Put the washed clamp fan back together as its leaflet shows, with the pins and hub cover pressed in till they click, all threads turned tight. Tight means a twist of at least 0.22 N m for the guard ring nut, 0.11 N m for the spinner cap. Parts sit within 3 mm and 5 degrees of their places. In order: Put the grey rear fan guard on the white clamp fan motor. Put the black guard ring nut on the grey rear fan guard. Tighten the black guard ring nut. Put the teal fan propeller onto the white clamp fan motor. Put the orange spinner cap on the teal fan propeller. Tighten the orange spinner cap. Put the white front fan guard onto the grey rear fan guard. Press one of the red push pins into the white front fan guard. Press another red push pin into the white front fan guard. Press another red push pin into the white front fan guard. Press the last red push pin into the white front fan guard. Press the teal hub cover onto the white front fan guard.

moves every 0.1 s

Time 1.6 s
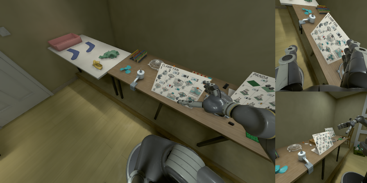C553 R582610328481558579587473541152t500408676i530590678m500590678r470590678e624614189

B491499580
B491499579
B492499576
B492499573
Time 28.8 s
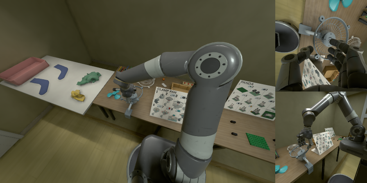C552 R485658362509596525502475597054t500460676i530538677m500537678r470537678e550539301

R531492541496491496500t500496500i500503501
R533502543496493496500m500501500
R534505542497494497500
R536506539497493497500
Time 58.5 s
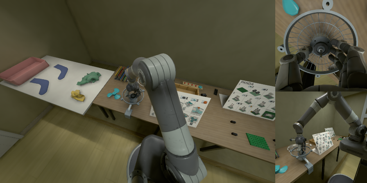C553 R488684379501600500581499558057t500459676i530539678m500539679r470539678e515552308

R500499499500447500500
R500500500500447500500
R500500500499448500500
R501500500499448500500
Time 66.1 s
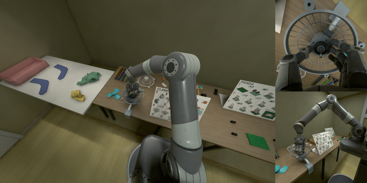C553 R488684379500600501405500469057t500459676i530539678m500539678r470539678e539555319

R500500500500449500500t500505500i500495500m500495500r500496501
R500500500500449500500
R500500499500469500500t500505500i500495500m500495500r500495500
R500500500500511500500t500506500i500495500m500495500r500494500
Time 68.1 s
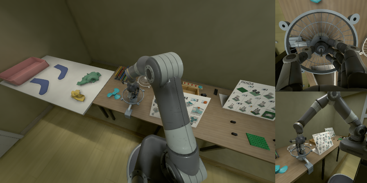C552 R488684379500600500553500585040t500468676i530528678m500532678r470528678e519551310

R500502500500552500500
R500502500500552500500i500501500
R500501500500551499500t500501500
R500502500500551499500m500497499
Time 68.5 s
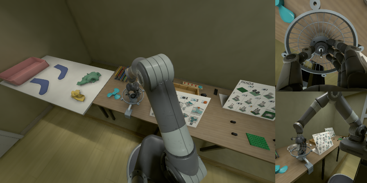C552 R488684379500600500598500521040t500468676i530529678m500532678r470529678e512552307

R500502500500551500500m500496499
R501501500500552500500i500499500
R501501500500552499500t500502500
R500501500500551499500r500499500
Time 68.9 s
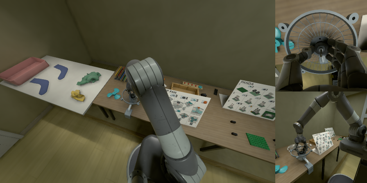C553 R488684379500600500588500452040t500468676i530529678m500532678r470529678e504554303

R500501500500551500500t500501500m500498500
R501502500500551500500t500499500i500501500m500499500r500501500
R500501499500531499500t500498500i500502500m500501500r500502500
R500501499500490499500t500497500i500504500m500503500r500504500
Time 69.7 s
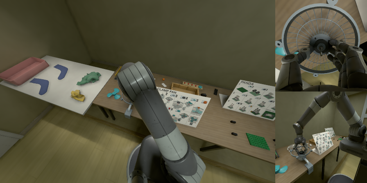C552 R486685378500600500556500417051t500462676i530535678m500537678r470535678e498555301

hold
R501500500t500504500i500497500m500496500r500497501
Rt500505500i500495500m500494500r500496501
Rt500505500i500495500r500495500
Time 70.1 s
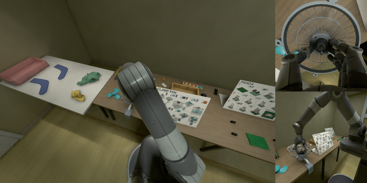C552 R486685378500600500556500417047t500464676i530534678m500534678r470534678e498555301

Rt500505500i500495500m500494500r500494500
Rt500506500i500495500m500499500r500494500
Rt500500499i500495500r500495500
Rt500499500i500495500r500495500
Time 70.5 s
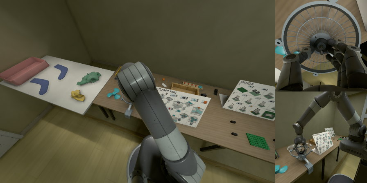C553 R485685378500600500556500417043t500467676i530529678m500532679r470527678e498555301

Ri500500499r500494500
Rr500495500
Rr500494500
Rr500494500
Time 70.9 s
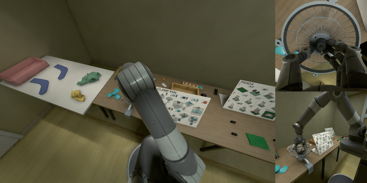C553 R485685378500600500556500417044t500465676i530529677m500532679r470521678e498555300

Ri500501501r500495500
Rr500494500
Rr500494500
Rr500494500
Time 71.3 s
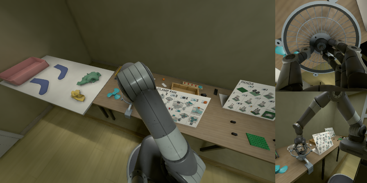C553 R485685378500600500556500417044t500465676i530530678m500532679r470515678e498555301

Rr500494500
Rr500494500
Rt500506499i500497499m500496499r500498499
Rt500516496i500492498m500491498r500495497
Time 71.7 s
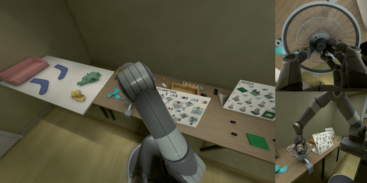C553 R485685378500600500556500417043t500466676i530530678m500532679r470508678e498555301

Rt500517495i500491498m500490498r500495497
R500500500500501500500t500517494i500490497m500489497r500495497
R500500500500505500500t500519494i500488497m500488497r500496498
R500500500500511500500t500520493i500487496m500486496r500496498
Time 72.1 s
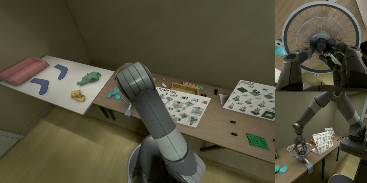C553 R485685378501600500553499415040t500469676i530529678m500532678r470503675e498556300

R500500501500514501500t500522492r500496498e499500500
R500500501501514501500t500524491i500488497m500483495r500496498
R500500501501514500500t500527489i500487496m500481494r500496498
R500500500500515500500t500527489i500486496
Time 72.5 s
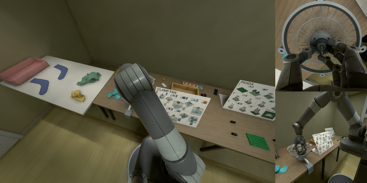C553 R485685378500600500534500406039t500470675i530527677m500532678r470499673e496557300

R500500501500515500500t500528489i500485496m500479494r500496499
R501500500500515500500
R500500500500515500500
R500501500500515500500e487507494
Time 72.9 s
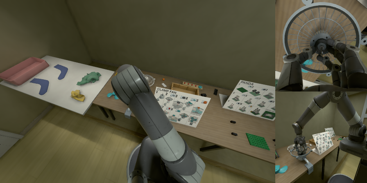C553 R485685379500600500513500401037t500473674i530526678m500533679r470495672e493558299

R499502500500515500500t500524491m500476493e481511492
R498504500500514500500t500518493i500486496m500480494r500499500e481513494
R498504500499509500500e488509497
Rt500519493m500481495r500498500e495506500
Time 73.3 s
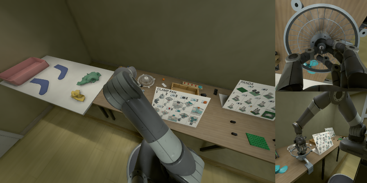C552 R485684380500600501495501400027t500480672i530523677m500530678r470494672e487561297

hold
R497505499
R500500500500500500500
hold
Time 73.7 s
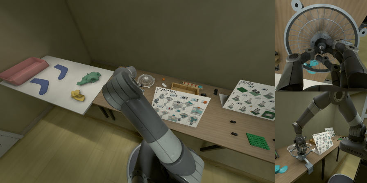C552 R485683380501600501495501400025t500480673i530523678m500528678r470493672e487561296

hold
hold
R500500500500500500500t500520490i500486495
hold
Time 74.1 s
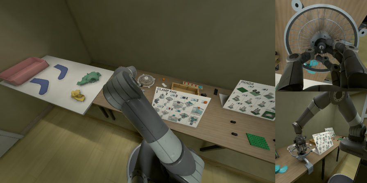C553 R486683380500600500495500400024t500480673i530523678m500528677r470493672e487561296

hold
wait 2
Rt500517492i500489496m500485496r500504501
Rt500504498i500498499m500494499r500519505
Rt500488502i500509500m500504500r500529506
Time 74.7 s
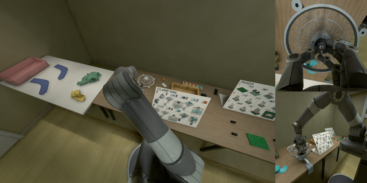C553 R486683380500600500495500400025t500480673i530523677m500528677r470503675e487561296

Rt500482503i500512501m500508501r500532505
Rt500480503i500513501m500509501
Rt500484502i500507501m500508501r500517501
Rt500494500i500503500m500503500
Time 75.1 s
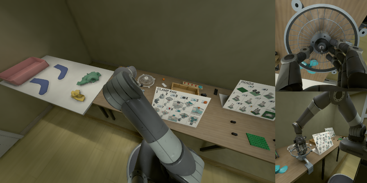C553 R486683380500600500495500400053t500461676i530535678m500536678r470531678e487561296

Rt500500499m500500499
Rt500502500m500499500
Rt500502500m500499500
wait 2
R498504498499494501500t500499500i500501500m500501500r500502500e495505499
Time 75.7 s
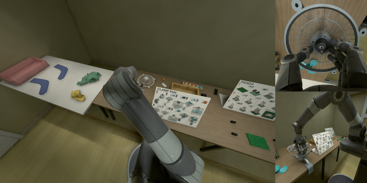C553 R486683380500600500495501400050t500462676i530536678m500536678r470535678e487561296

R496507497499486501500e494506500
R497506498500482500500
R500505498500482500500m500501500r500502500
R502505497500482500500r500504501
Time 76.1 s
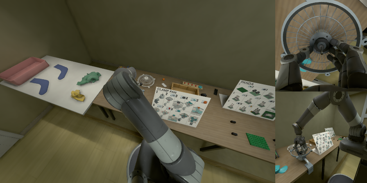C552 R484685379499600500523500403052t500461676i530537678m500537678r470533677e487562297

R501505497500482500500r500506501
R501506497500482500500r500507502
R501506497500483499500t500504500i500496500m500496500r500499502
R501506497500489499500t500505500i500495500m500495500r500498501
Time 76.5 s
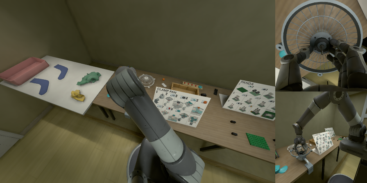C552 R484685378499600500546500411049t500462676i530535678m500535678r470531677e490559298

Ri500495500m500495500r500498501
Rt500505500i500495500m500495500r500498501
Rt500505500i500495500m500495500r500498501
Ri500495500m500495500r500498501
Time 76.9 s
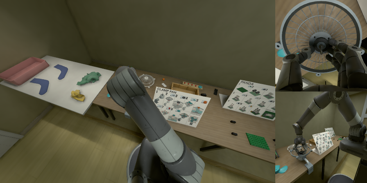C552 R485685378499600499548499412038t500468676i530531678m500529678r470528677e490559298

Rt500505500i500495500m500495500r500498501
Ri500495500m500500499
Rt500499500i500499500r500497501
Rt500501500m500499500r500502501
Rt500510497i500495499m500493499r500498500
Rt500520493i500490497m500488497r500493498
R500505501501501500500t500527490i500485496m500484496r500488497
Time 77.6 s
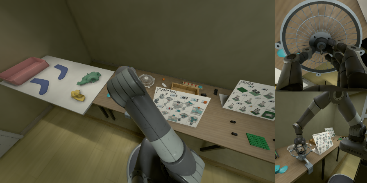C552 R485685378500600499548500412034t500471675i530528678m500528678r470523676e490559298

R500505501501505500500
R500505501500510500500i500484496m500484496
R501505501500513500500
R501505501501513500500m500483495
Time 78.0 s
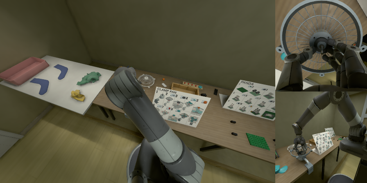C552 R484685378500600499536499407033t500473675i530528678m500529678r470516674e489560297

R501505501501514501500
R502505502500515501500
R502505502501516501500
R503505502501517500500
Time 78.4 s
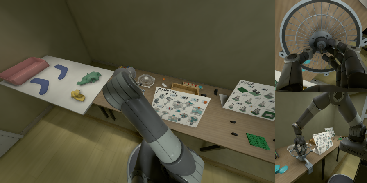C552 R484685378500600499523499403035t500473675i530529678m500531678r470515674e487562297

R503505502501517500500t500523491i500484495m500479494
R504505503501517501500
R506505503501516501500
R507504502501515500500t500521492i500481495m500490498
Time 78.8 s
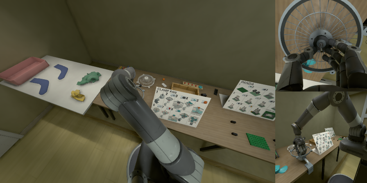C552 R483685379500600499500499400023t500476674i530529677m500521676r470515674e485564296

R508504501501510500500t500521491i500484496
hold
hold
R509502500t500510497i500492499m500496499
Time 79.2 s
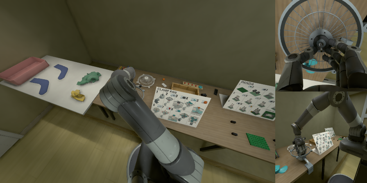C552 R483685379500600499496499400022t500476674i530529677m500521676r470515674e484564296

R509500500t500499500i500499500m500499500
R509499500t500498500i500501500m500501500r500502500
Rt500497500i500503500m500503500r500503500
Rt500497500i500504500m500504500r500505501
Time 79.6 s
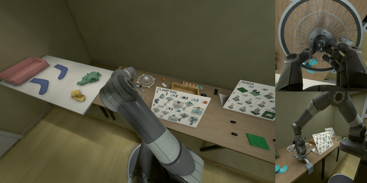C553 R483685379499600499495499400028t500472674i530531678m500524677r470517674e484564295

R509498500t500492500i500508500m500510500r500512502
R507488499t500487501i500510500m500516501r500517503
R503476499t500486500i500506500m500516500r500516502
R499471499t500491501i500501500m500509501r500511502
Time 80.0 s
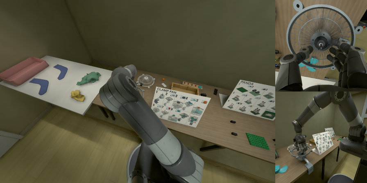C552 R484678379499600500494500400058t500459675i530540678m500540678r470534677e485561294

R499475500t500497500i500499500m500501500r500506501
R500486501t500501501
Rm500498500r500502500
R500500500
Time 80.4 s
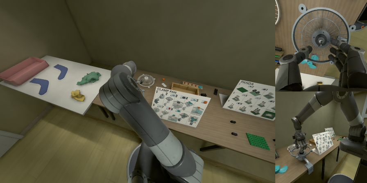C553 R484673379499600500494500400058t500459676i530539678m500539678r470538678e487558292

R501500500
Ri500501500r500501501
Rt500492502i500513503m500507502r500514503
Rt500475505i500535503m500524505r500540502
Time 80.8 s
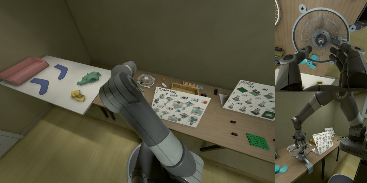C553 R485673379499600500494500400064t500456677i530546680m500543679r470546680e487558292

Rt500459503i500558495m500538503r500563492
Rt500457498i500567479m500538499r500570477
Rt500469495i500550477m500529495r500545479
Rt500484496i500524486m500516496r500522485
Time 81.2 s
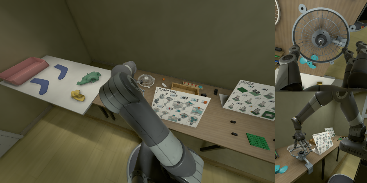C553 R484673379499600500494500400151t500412678i530617663m500586679r470619662e487558292

Rt500493497i500512491
Rr500505496
R500499500t500502499m500496500r500506495
R498493501501497500500t500511499m500488500
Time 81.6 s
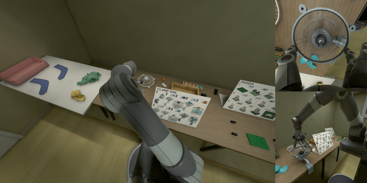C553 R484672379500600500494500400152t500410676i530624657m500587678r470622659e487558292

R496487502501494500500t500511500m500488500
R493490502501489500500t500511499m500490499
R490496504502485500500t500508500m500489500
R489499506502482500500t500507500m500489500
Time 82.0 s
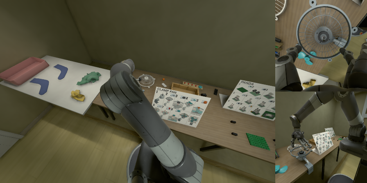C553 R481669381499600502514502401125t500423676i530624657m500572678r470625657e488556291

R488499506502482500500t500506500m500488500
R488500505502482500500t500506500m500489500
R489500505503481500500t500507500m500489500
R488499505503481500500t500508500m500488500
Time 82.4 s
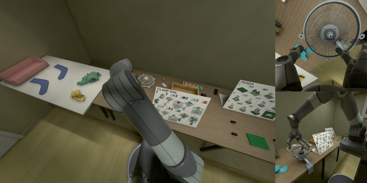C553 R475669383499600505542505409105t500430676i530624657m500558678r470625657e490556292

R488499505503482500500t500509500m500488500
R488500506503482500500t500509500m500488500
R488500505502482500500t500509500m500488500
R489499505502482500500t500509500m500489500
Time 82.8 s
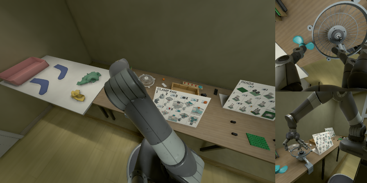C553 R471669386497600508563508423083t500439676i530624657m500546678r470625657e491556293

R488499505503482499500t500509500m500495500
R488499505503482499500t500509500m500495500
R488500505503482499500t500509500
R488500506503482499500t500511500m500498500
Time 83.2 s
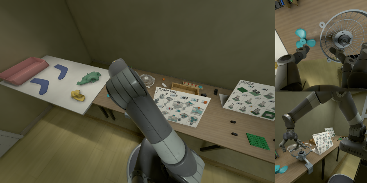C553 R464668388496599512584509447065t500450677i530624657m500538678r470625657e491556295

R488499506503482499500t500511500
R488499505503482499500t500505499i500498502m500490498r500499501
R489499505503482499500t500503500i500501500m500499500r500500499
R488499505503482499500t500506499i500499501m500493499r500499500
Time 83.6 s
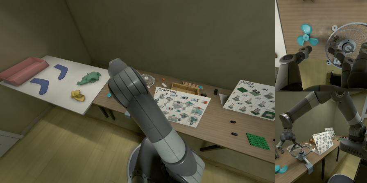C553 R459668391494599515596509474053t500457676i530625657m500534678r470623659e492557296

R488500505503482498500t500503500i500501499m500505501r500501499
R488500506504482498500r500503497
R488499505504482498500r500503497
R489499505503482498500m500502500r500505496
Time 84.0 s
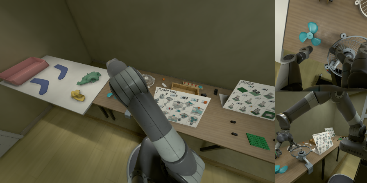C553 R453668393493598518600506502054t500460676i530623659m500537678r470620661e492558298

R488499505503482498500r500503497
R487499506504482498500
R488499506504482498500r500505496
R488499505504482498500r500505496
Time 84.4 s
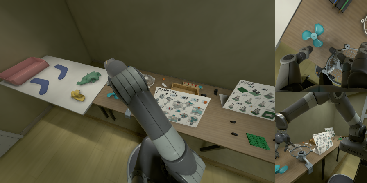C553 R448668396491597521595502531054t500460676i530623659m500537678r470621660e493559300

R489500505504482497500
R487500505504482497500r500502498
R488499505504483497500
R488499505504483497500
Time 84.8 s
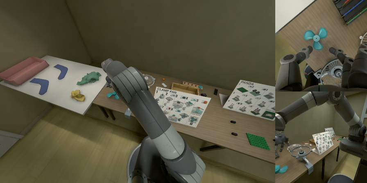C553 R442668398490596524583494555054t500460676i530623659m500537678r470624657e493561302

R488499506504482497500
R488504505504482497500
R488510506504483497500
R489523505504484497500
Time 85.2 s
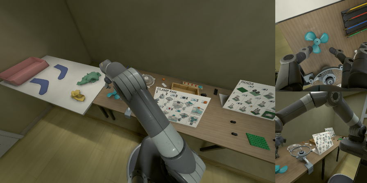C552 R437671401488595527564487575054t500460676i530623659m500537678r470625657e492564304

R490536505504486497500
R493545503502490498500
R496546501501495499500
R499538500501498500500
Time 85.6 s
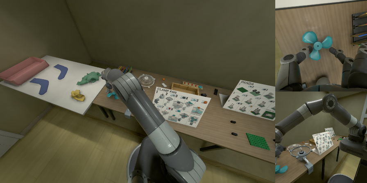C553 R434690402488595528553482583054t500460676i530623659m500537678r470625657e489574310

R500525499
R501512499
hold
hold
hold
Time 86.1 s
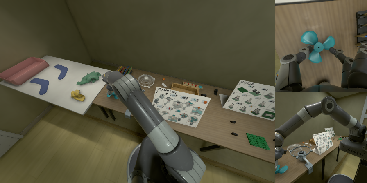C553 R434695402487595528553482583054t500460676i530623659m500537678r470625657e488577311

R501509499500501500500
R501517499500502500500
R501520499501502500500
R500516499
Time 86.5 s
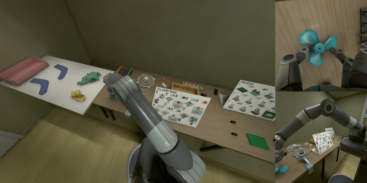C553 R434701402488595529555482582054t500460676i530623659m500537678r470625657e486580312

R500514499500501500500
R500513500t500505500i500502498m500496500
R500509500t500512500m500488500
R501504500t500512500m500488500
